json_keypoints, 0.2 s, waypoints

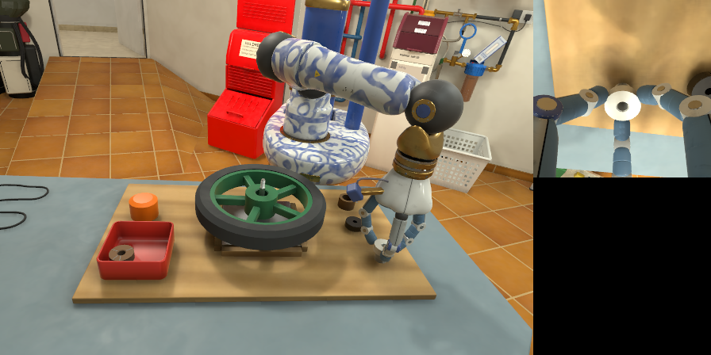R 584 188 896, 0 0 -100, -100 10 0, 33, tips 0 -24 146, 22 12 146, -21 12 147. Camera 1090 33 1277, -86 -12 -49, -18 98 9
{"arm": {"points": [584.2, 188.0, 1015.6, 610.7, 185.0, 895.7, 558.3, 190.2, 895.6], "thumb": [0.0, -24.3, 146.2], "index": [21.8, 12.4, 146.2], "middle": [-20.5, 11.7, 146.7]}}

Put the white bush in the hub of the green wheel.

{"arm": {"points": [584.5, 188.0, 1031.9, 601.7, 186.1, 912.0, 567.8, 189.4, 911.9], "thumb": [0.0, -12.4, 141.1], "index": [6.0, 3.2, 138.5], "middle": [-4.3, 2.4, 138.1]}}
